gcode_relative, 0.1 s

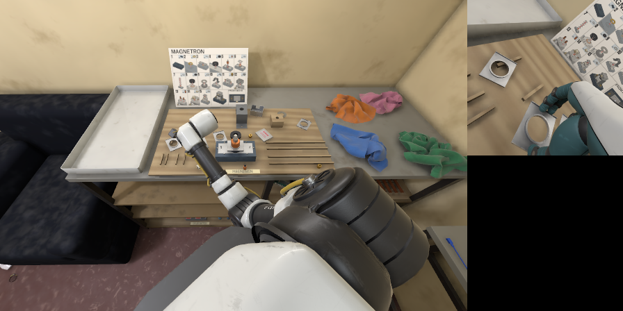R 533 -274 92, 2 0 -100, 95 -32 2, 52, tips 15 14 124, 24 78 125, 6 85 126, -10 41 60, -21 40 54. Base. Head -41 53. Camera 49 -51 677, 45 -39 -80, -65 -76 0

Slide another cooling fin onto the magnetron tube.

G91 G1 X-6.0 Y-6.6 Z8.1 A0.0 B-0.1 C4.0 S37.1
M100 (index) 0.0 -1.1 0.0
